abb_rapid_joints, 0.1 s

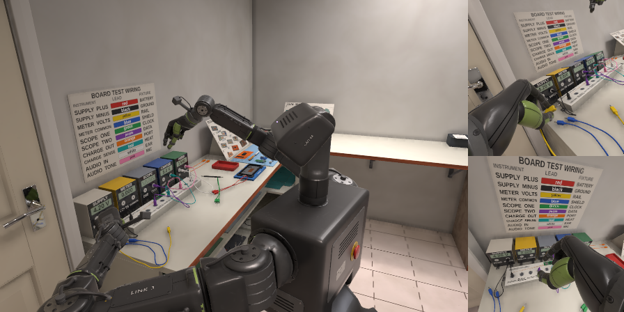R joints 102 22 -64 60 66 -75 61, 685 -106 344, 21 46 -86, 96 -28 9, 12, tips 14 28 124, 15 67 126, 6 44 74, -10 40 66, -21 39 60. L joints 82 56 -89 101 26 -22 81, 626 165 131, 46 -45 -76, -82 11 -56, 1, tips 15 -35 124, 16 -58 125, 7 -45 64, -10 -43 57, -22 -42 51. Torso joints 294. Base. Camera -232 582 665, 61 -73 -32, -77 -64 -2
T_ROB_R: MoveAbsJ [102.3,22.4,-64.3,60.4,65.8,-74.8,61.5], vmax, fine, tool0;
T_ROB_R: g_MoveTo 11.9;
T_ROB_R: Set_thumb [14.5,28.3,123.9];
T_ROB_R: Set_index [15.5,66.9,126.1];
T_ROB_R: Set_middle [6.3,43.6,74.3];
T_ROB_R: Set_ring [-9.5,39.6,65.5];
T_ROB_R: Set_little [-21.2,39.0,59.7];
T_ROB_L: MoveAbsJ [81.6,55.6,-88.6,101.0,26.1,-22.1,80.7], vmax, fine, tool0;
T_ROB_L: g_MoveTo 1.3;
T_ROB_L: Set_thumb [15.3,-34.9,124.4];
T_ROB_L: Set_index [15.9,-57.5,125.1];
T_ROB_L: Set_middle [6.8,-44.9,64.0];
T_ROB_L: Set_ring [-9.8,-42.6,57.1];
T_ROB_L: Set_little [-21.9,-42.0,51.2];
Set_torso [294.0];
Set_base [0.0,0.0,0.0];

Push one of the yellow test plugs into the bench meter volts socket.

T_ROB_R: MoveAbsJ [102.2,22.5,-64.3,60.5,65.8,-74.8,61.4], vmax, fine, tool0;
T_ROB_R: g_MoveTo 11.6;
T_ROB_R: Set_thumb [14.4,28.5,123.9];
T_ROB_R: Set_index [15.7,67.3,126.3];
T_ROB_R: Set_middle [6.2,43.7,74.0];
T_ROB_R: Set_ring [-9.6,40.0,65.0];
T_ROB_R: Set_little [-21.0,39.0,59.7];
T_ROB_L: MoveAbsJ [81.6,55.6,-88.6,101.1,26.1,-22.2,80.7], vmax, fine, tool0;
T_ROB_L: g_MoveTo 0.4;
T_ROB_L: Set_thumb [16.0,-41.9,122.5];
T_ROB_L: Set_index [16.7,-51.0,123.0];
T_ROB_L: Set_middle [6.7,-45.0,63.3];
T_ROB_L: Set_ring [-9.9,-42.7,57.3];
T_ROB_L: Set_little [-21.6,-42.0,51.2];
Set_base [1.7,31.4,-2.4];
